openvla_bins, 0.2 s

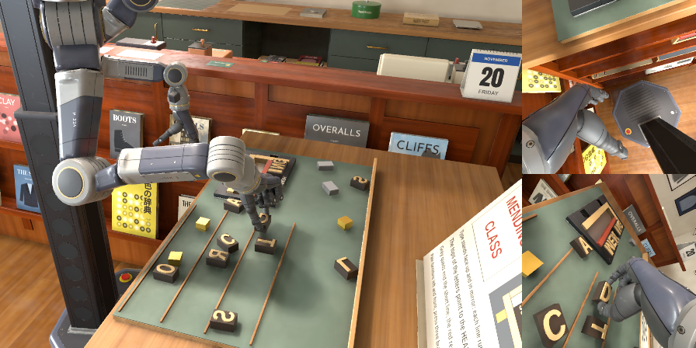R 3 96 1004, 23 86 45, 28 -51 82, 22, tips 15 21 124, 15 73 125, 7 44 69, -10 40 61, -21 40 55. L -267 -65 1383, -56 79 25, -82 -50 -27, 96, tips 15 12 123, 21 -106 124, 4 -106 125, -13 -107 122, -28 -104 102. Base. Camera 645, 3 -86 -51

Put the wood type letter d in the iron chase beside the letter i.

129 114 126 128 120 124 21 128 128 128 128 128 128 128 128 126 128 128 127 128 128 127 128 128 128 128 128 128 255 128 128 128 128 128 128 128 128 128 128 128 128 128 128 128 128 128 128
